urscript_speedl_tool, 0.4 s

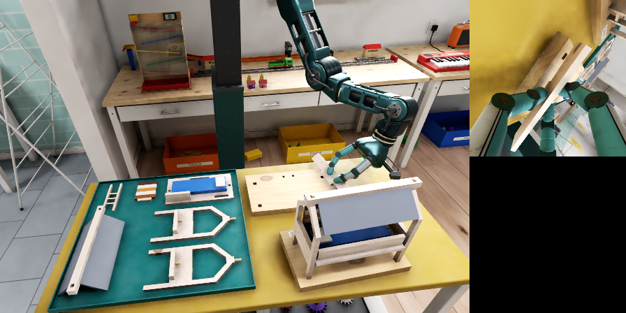R 281 571 632, -78 58 -23, -55 -82 -17, 17, tips 0 -10 152, 18 10 156, -18 10 156. Base. Camera 619, -2 61 79, 100 4 0

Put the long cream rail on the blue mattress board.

speedl(in_tool([-0.001, 0.034, -0.025, 0.00, 0.00, 0.00]), a=5)
rq_move(251)
set_thumb([0.000, 0.000, 0.000])
set_index([0.000, 0.000, 0.000])
set_middle([0.000, 0.000, 0.000])
set_base([0.000, 0.000, 0.000])
